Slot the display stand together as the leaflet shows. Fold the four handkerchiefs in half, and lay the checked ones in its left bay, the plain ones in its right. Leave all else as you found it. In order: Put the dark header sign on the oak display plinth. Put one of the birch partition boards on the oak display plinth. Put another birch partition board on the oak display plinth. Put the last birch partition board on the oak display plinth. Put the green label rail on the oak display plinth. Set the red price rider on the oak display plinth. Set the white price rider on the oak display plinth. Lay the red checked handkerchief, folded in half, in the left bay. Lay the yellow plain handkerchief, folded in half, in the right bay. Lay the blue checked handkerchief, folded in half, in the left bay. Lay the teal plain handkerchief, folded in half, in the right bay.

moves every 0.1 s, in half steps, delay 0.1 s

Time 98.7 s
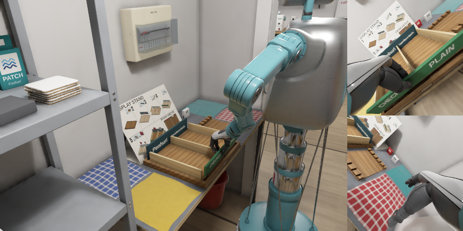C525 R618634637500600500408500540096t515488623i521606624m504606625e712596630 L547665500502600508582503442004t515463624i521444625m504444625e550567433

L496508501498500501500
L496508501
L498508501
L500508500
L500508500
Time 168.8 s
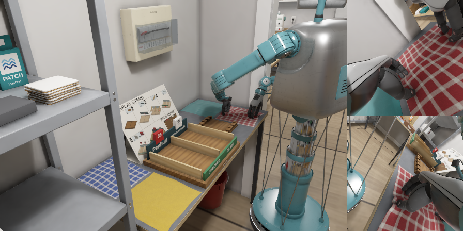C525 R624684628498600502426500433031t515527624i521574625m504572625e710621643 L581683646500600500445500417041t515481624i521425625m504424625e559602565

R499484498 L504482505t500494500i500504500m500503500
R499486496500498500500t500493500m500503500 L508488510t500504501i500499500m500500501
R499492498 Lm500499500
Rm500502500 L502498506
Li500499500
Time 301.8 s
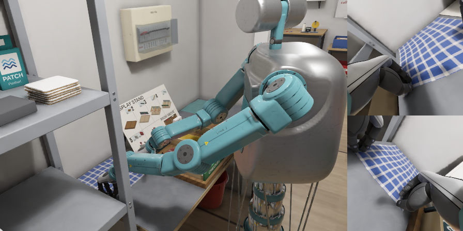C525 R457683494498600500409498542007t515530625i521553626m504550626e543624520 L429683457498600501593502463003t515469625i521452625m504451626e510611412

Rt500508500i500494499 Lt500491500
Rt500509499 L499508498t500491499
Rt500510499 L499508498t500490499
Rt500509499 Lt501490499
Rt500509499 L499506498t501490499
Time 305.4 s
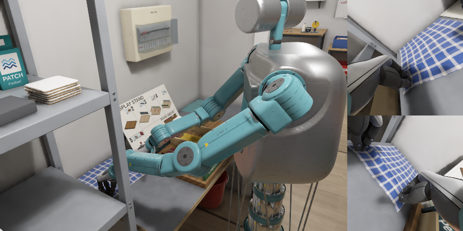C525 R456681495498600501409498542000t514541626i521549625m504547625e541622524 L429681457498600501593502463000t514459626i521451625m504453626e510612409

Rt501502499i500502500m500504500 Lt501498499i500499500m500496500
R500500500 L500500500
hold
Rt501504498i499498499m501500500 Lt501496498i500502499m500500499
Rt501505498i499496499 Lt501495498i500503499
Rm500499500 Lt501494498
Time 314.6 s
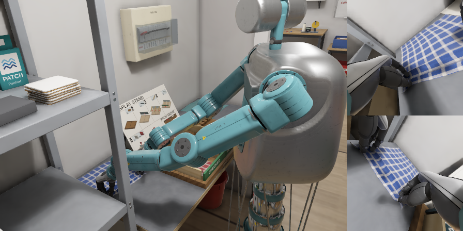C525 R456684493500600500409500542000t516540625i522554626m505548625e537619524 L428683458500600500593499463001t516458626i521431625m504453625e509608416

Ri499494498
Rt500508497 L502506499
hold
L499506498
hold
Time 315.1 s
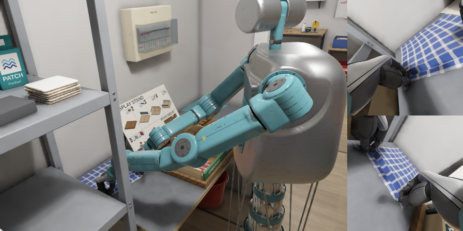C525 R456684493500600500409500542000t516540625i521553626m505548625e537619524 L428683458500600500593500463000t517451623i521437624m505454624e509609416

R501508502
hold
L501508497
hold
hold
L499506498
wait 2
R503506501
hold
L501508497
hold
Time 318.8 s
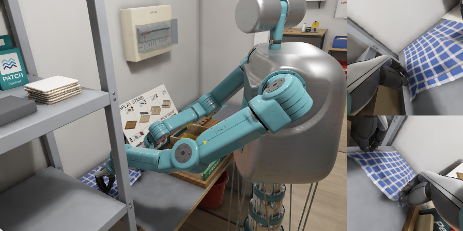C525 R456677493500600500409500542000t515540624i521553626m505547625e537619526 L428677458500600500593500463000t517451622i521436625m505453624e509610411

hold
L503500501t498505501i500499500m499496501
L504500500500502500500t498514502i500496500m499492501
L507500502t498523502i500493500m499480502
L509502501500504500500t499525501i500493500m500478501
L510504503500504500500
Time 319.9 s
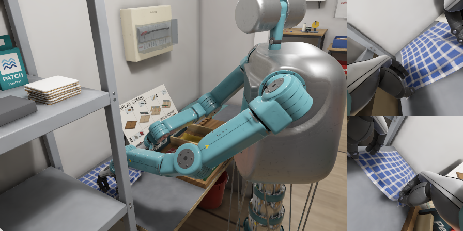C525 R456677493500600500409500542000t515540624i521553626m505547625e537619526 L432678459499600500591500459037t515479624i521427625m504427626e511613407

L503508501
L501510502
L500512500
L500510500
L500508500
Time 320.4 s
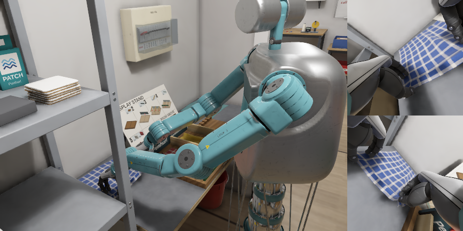C525 R456677493500600500409500542000t515540624i521553626m505547625e537619526 L432681459500600500591500458037t515479624i521427625m504427626e511613409

L500508500
hold
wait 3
L500500500
L500502500
L500504500
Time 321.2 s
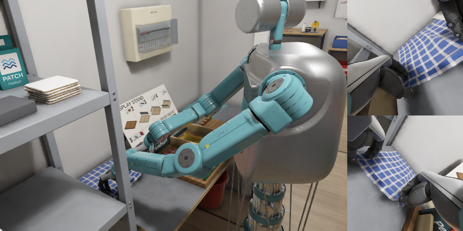C525 R456677493500600500409500542000t515540624i521553626m505547625e537619526 L432682459500600500591500458037t515479624i521427625m504427626e511613409

L500504500
L500504500
L500506500
hold
L500504500
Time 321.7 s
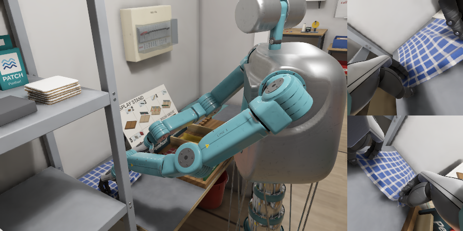C525 R456677493500600500409500542000t515540624i521553626m505547625e537619526 L432683459500600500591500458037t515479624i521427625m504427625e511613410

L500506500
Lm501500500
hold
hold
Lt500494500i500504500m500505500
hold
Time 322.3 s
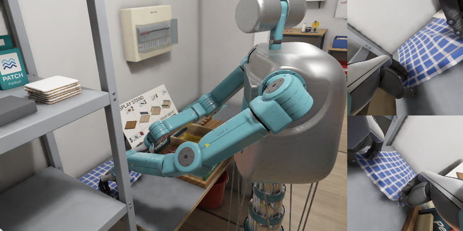C525 R456677493500600500409500542000t515540624i521553626m505547625e537619526 L432683459500600500591500458037t515480625i521428625m505427625e511613410

L502504499i500504500
Lt500494499i500504500m500505500
Lt500494499i500504500m500505500
Lt500494500i500504500m500505500
Li500504500m500505500
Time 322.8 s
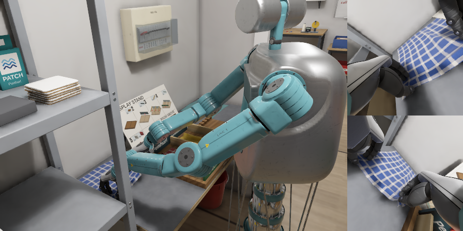C525 R456677493500600500409500542000t515540624i521553626m505547625e537619526 L432683459500600500591500458023t515473624i521434625m504435625e511613410

Lt500497500i500505500m500505500
L502506499t500495500i500505500m500505500
Lt500495500i500505500m500505500
Lt500495500i500505500m500505500
Lt500493500i500505500m500505500
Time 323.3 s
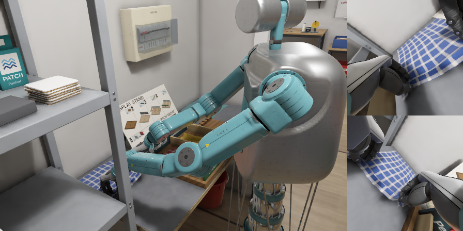C525 R456677493500600500409500542000t515540624i521553626m505547625e537619526 L432683459500600500591500458013t515469625i521440625m504443625e511613410

Lt500492499i500505500m500505500
Lt500491499i500506500m500505500
L500506500t500491499i500506500m500505500
L500504500i500506499m500505499
Lt500493500i500507499m500504500
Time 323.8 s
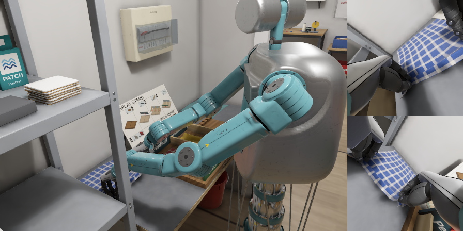C525 R456677493500600500409500542000t515540624i521553626m505547625e537619526 L432683459500600500591500458000t515462625i521447626m504450626e511613410

Lt501495498i499504498m500501499
L501506497t501490497i499507498m500503499
Lt501488496i499507497m500504498
hold
hold
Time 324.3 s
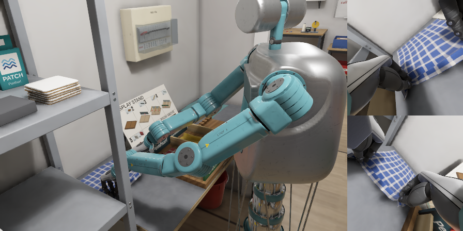C525 R456677493500600500409500542000t515540624i521553626m505547625e537619526 L432683459500600500591500458000t514462625i522449626m504452626e511613410

L501506497
Li499507498
hold
hold
hold
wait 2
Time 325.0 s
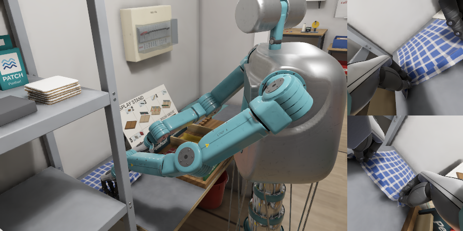C525 R456677493500600500409500542000t515540624i521553626m505547625e537619526 L432683459499600500591500458000t514462626i522450626m504452626e511613410

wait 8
L501504497
L501500497
L501498497
L501494497
L499492498
L497488499
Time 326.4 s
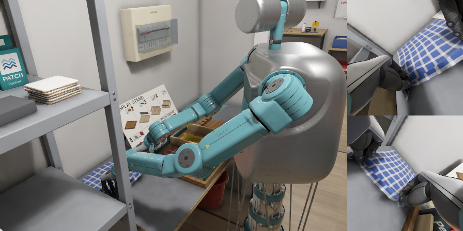C525 R456677493500600500409500542000t515540624i521553626m505547625e537619526 L432682459500600500591500458000t514462626i522450625m504452626e511613409

L497486499
L499484496
L499484498
L499484498
L499486498
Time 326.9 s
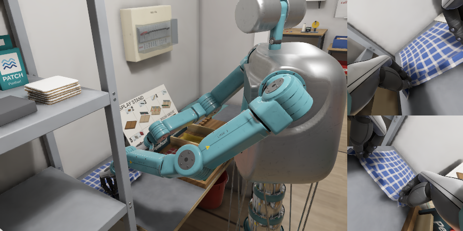C525 R456677493500600500409500542000t515540624i521553626m505547625e537619526 L432678458500600500591500458000t514462626i522450625m504452626e511613407

L499492498
hold
hold
R500496500 L500496500
R500490500 L500490500502498499500
R499482503500498500500 L500482500
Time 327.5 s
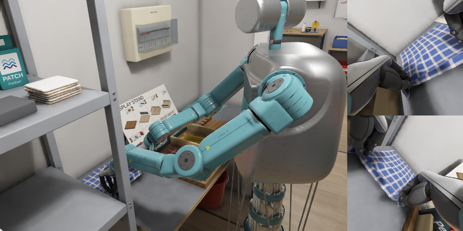C525 R456676493500600500409500542000t515540624i521553626m505547625e537619527 L432676458500600500591500458000t514462626i522450625m504452626e511613405

R500472504 L501474502500496500500
R500462504 L501462502500494500500
R500454504500498500500 L503452501500494500500
R498446505 L504446500500494500500
R498442507 L505444502500492500500
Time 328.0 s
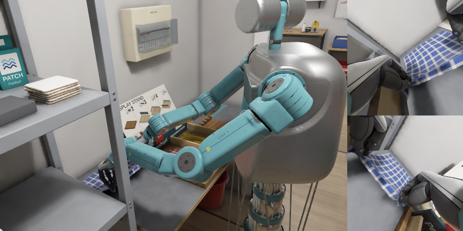C525 R456667494500600500408500540000t515540624i521553626m505547625e536617530 L432666458500600500593500462000t514462626i522450625m504452626e510612402

R501440508500498500500e488482519 L505440502499492498500
R503440507e488482519 L508440504499492498500
R507440506e488484515 L510440503500492500500
R507440506 L511442502500492500500
R506440504502498499500 L511440500500492500500
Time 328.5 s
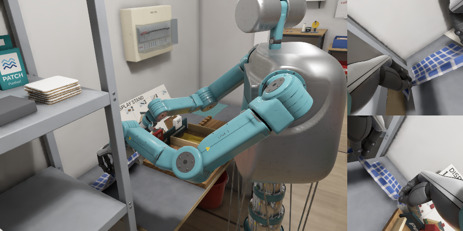C525 R457650496500600500408500539000t515540624i521553626m505547625e533613535 L434650459500600501595500470000t514462626i522450625m504452626e509610400

R506440504 L511442500500494500500
R506442504499496498500 L513440500500496500500
R505442502 L514440497499496498500
R505440502500496500500 L514442497499496498500e486478492
R506442500500494500500e482470515 L514442497500496500500
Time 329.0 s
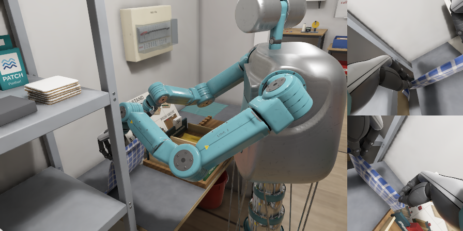C525 R458634497500600500407500537000t515540624i521553626m505547625e530609537 L438634459500600501597500475000t514462626i522450625m504452626e506606398

R508444499500494500500e479460525 L517444494500496500500
R510444498500492500500e479456525 L521444492500496500500
R511446500500490500500e482458526 L527446492499494498500
R511450500500488500500e486458526 L533450490499494498500
R510454498499484498500e488460526 L536456487498494501500
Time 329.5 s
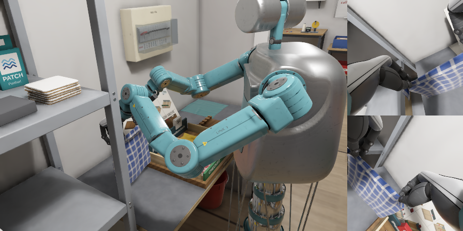C525 R461619496500600500404500530000t515540624i521553626m505547625e526598544 L444619457500600501598500479000t514462626i522450625m504452626e504602396

R511458496499480498500e493468522 L539458485498492501500
R513464495500478500500 L545464483499492498500
R513468495500478500500 L548468484499492498500
R515476494500476500500 L552476485499490498500
R514478493500474500500 L554480484500488500500e499496485
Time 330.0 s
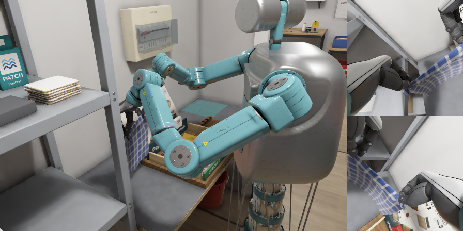C525 R464609495500600500401500511000t515540624i521553626m505547625e525593548 L456609453500600500599500486000t514462626i522450625m504452626e504601393

R512482491500476500500 L552484485500488500500e496486478
R510486492499478498500 L547486489499488498500e493474475
R510492492499480498500 L541490491499490498500e489462470
R508496493500482500500 L536494493499492498500e488456468
R506498493500486500500 L528496494499494498500e490460474
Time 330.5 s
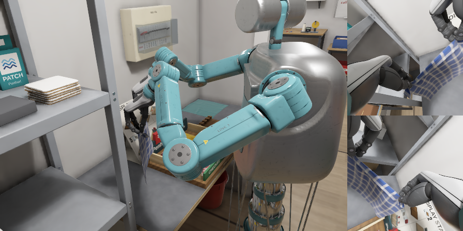C525 R467606493500600500401500489000t515540624i521553626m505547625e525592551 L468606450499600500600501497000t514462626i522450626m504452626e502594386

R505498496500490500500 L521498494499494498500e493468481
R504500499500492500500 L516500496e495480487
R502500499 L510500498500498500500e497488493
hold
hold
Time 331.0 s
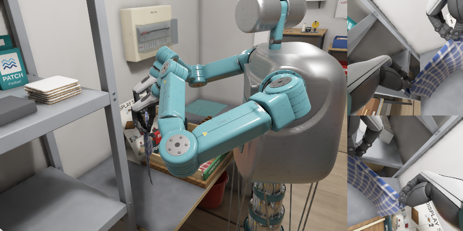C525 R468605492500600500402500482000t515541624i521553626m505547625e526592551 L473605449500600500600500501000t514462626i522450626m504452626e501589383

hold
hold
hold
hold
hold
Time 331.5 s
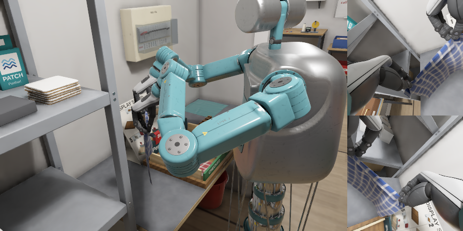C525 R468605492500600500402500482000t515541624i521553626m505547625e526592551 L473605449500600500600500501000t514462626i522450626m504452626e501589383

hold
hold
hold
hold
B498497503
B493491510
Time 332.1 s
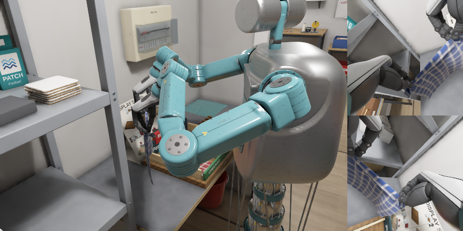C525 R468605492500600500402500482000t515541624i521553626m505547625e526592551 L473605449500600500600500501000t514462626i522450626m504452626e502589383

B486484519
B480476528
B474468536
B469461543
B466456549
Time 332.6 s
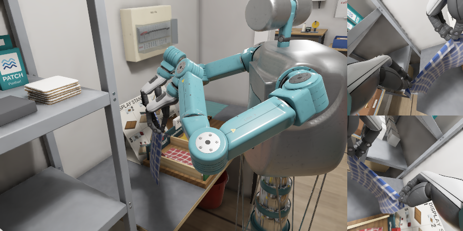C525 R480605490500600500405501470000t515541624i521553626m505547625e530592556 L490605448500600500599500513000t514462625i522450626m504452626e526589386

B463452554
L500500500 B462450557
B461449558
B461449557
B462450555
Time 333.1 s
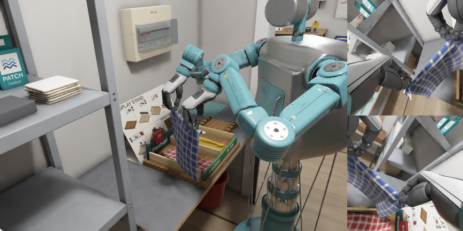C525 R501605490500600500413500450000t515541624i521553626m505547625e535592565 L520605451500600500594500534000t514462625i522450626m504452625e569589399

B465454552
B468459547
B472465541
B477471533
B483478524
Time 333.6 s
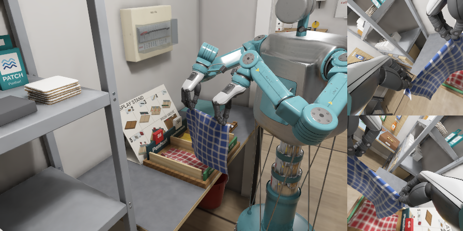C525 R518605494500600500423500436000t515541624i521553626m505547625e538592574 L543605459500600500587500550000t514462625i522450626m504452625e600589415

B489486516
hold
hold
hold
hold
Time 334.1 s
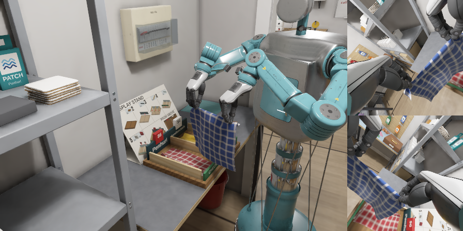C525 R520605494500600500425500434000t515541624i521553626m505547625e538592575 L546605460500600500585500552000t514462625i522450626m504452625e604589419

hold
hold
hold
hold
hold
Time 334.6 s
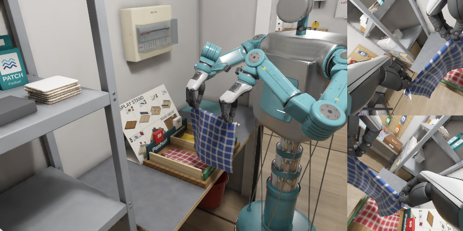C525 R520605494500600500425500434000t515541624i521553626m505547625e538592575 L546605460500600500585500552000t514462625i522450626m504452625e604589419

hold
R500500500 L500500500
hold
hold
hold
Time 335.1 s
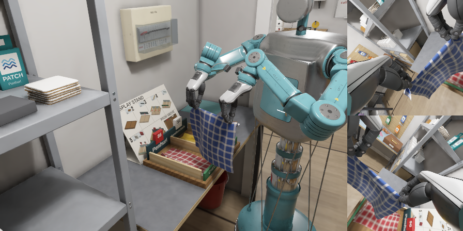C525 R520605494500600500425500434000t515541624i521553626m505547625e538592575 L546605460500600500585500552000t514462625i522450626m504452625e604589419

hold
hold
hold
hold
hold
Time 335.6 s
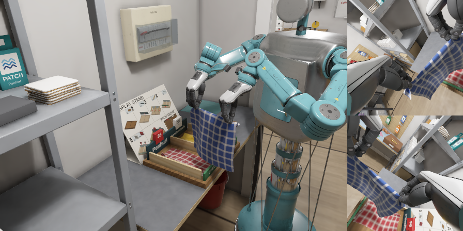C525 R520605494500600500425500434000t515541624i521553626m505547625e538592575 L546605460500600500585500552000t514462625i522450626m504452625e604589419

hold
hold
hold
hold
hold
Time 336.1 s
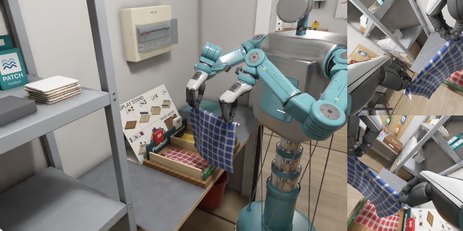C525 R520605494500600500425500434000t515541624i521553626m505547625e538592575 L546605460500600500585500552000t514462625i522450626m504452625e604589419

hold
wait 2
R496500501 L498500501
R491500503500498500500 L495500504500498500500e496488500
R484500508 L489500511e490482502
R477500513500496500500 L482500515500496500500e482482509
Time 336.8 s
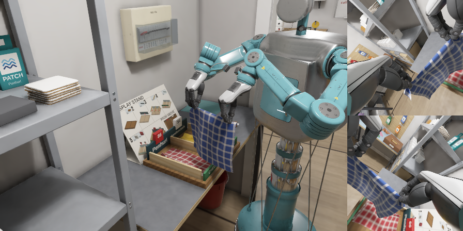C525 R518605495500600500426500433000t515541624i521553626m505547625e538591576 L545605461500600500585500553000t514462625i522450626m504452625e603587419

R467500514500494500500 L478502521500494500500e476478515
R459500517500492500500 L472502528500494500500e471472519
R455500521500492500500 L467502532500494500500e468470523
R451500523500490500500 L465504532500492500500e467472527
R448502521500490500500 L464504535500492500500e467468532
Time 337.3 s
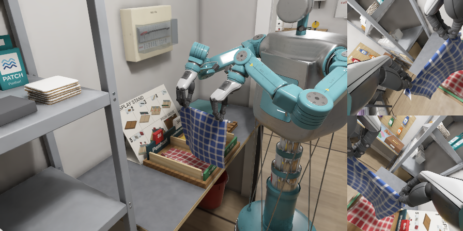C525 R507605500501600500431501428000t515541624i521553626m505547625e537590581 L537606469500600500581500558000t514462625i522450626m504452625e595580425

R448502521498490501500 L462504535500492500500e466466534
R449502523498490501500 L462504535500492500500e468470535
R449504523500490500500 L462504535500492500500e470470539
R450502521501490502500 L464504535500490500500e473470538
R454504519501492502500 L466506534501492502500e475468537
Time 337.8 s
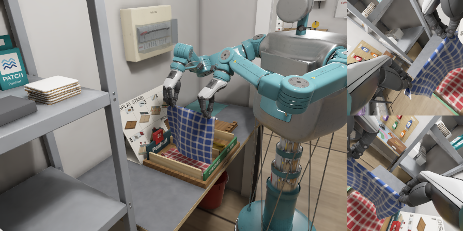C525 R494606506500600500438500422000t515541624i521553626m505547625e536588584 L527607478501600500576500565000t514462625i522450626m504452625e587572435

R458504518500492500500 L469506531501494502500e480470533
R463506516500494500500 L471506526500494500500e481474535
R469504514500494500500 L476506522500494500500e483484534
R473504512500494500500 L482506520500496500500
R478502508 L485504516500496500500
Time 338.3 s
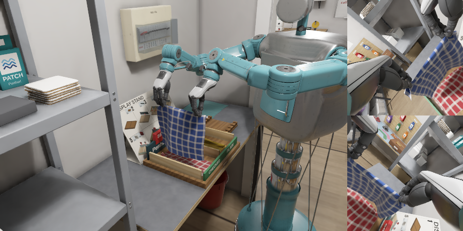C525 R484607510501600500443501418000t515541624i521553626m505547625e536586584 L520609485500600500573500569000t514462625i522450626m504452625e582567443

R483502506501498502500 L488504513
R489502504 L492504507
R494502502500498500500 L495502504
R498500501
hold
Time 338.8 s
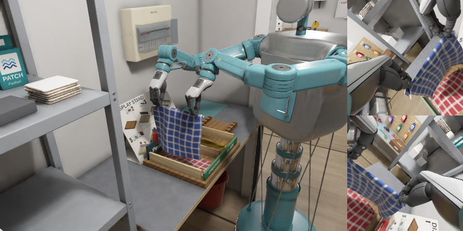C525 R482608511500600500445500417000t515541624i521553626m505547625e535585583 L517609487500600500572500570000t514462625i522450626m504452625e581567447

hold
hold
hold
hold
hold
hold
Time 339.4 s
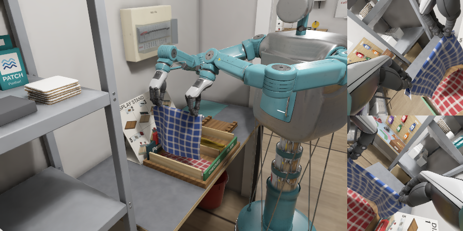C525 R482608511500600500445500417000t515541624i521553626m505547625e535585584 L517609487500600500572500570000t514462625i522450626m504452625e581567447

hold
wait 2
R499500498
R498500494 L499500496500498500500
R495500491 L495500491
R493500488 L493500488
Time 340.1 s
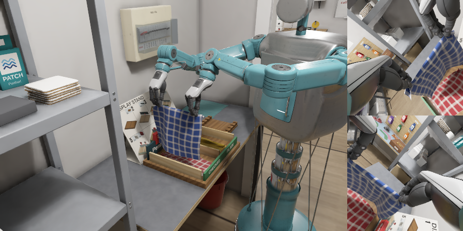C525 R481608510500600500445500417000t515541624i521553626m505547625e535585582 L517609486500600500571500570000t514462625i522450626m504452625e581567447

R489500483 L491500482
R485498478 L487500477
R484498474 L484500474
R482500475 L483500472
R481500473 L483500472
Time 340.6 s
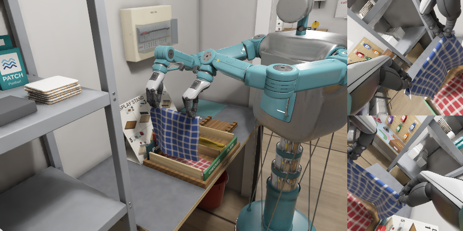C525 R478608505501600500445501417000t515541624i521553626m505547625e535581575 L514609481500600500571500570000t514462625i522450626m504452625e582567445

R481500473 L483500472
R481500473499500503500 L483500472
R482504475 L483502472
R482506475 L483506472
R480508475 L483510472
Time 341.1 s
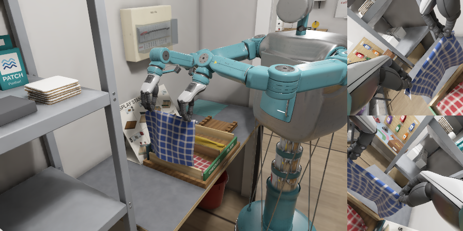C525 R473608497500600500445500417000t515541624i521553626m505547625e536576564 L509609474500600500571500570000t514462625i522450626m504452625e582567443

R482510475 L484514474
R485516478 L487518477
R488524485 L490524485
R493528494 L495528493e503508497
R503524507 L505524507
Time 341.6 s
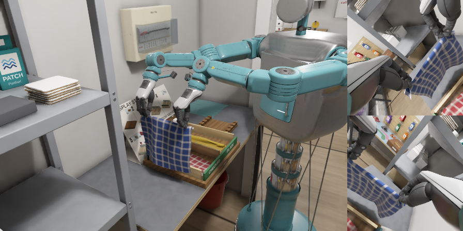C525 R469613492500600500445500417000t515541624i521553626m505547625e540569552 L505614468500600500571500570000t514462625i522450626m504452625e583569442

R510518520 L513518519
R515514529 L516514526
R519510527 L519510527
R519510527 L520510525
R519510529 L518510525
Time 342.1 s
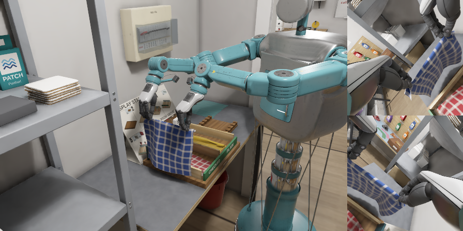C525 R472617497499600500445499417000t515541624i521553626m505547625e537582566 L509618474500600500571500570000t514462625i522450626m504452625e582571443

R517510530 L518510525
R517510530 L518510525
R519510527 L518510525500500500500
R517510528 L518510525
R517510528 L518510525
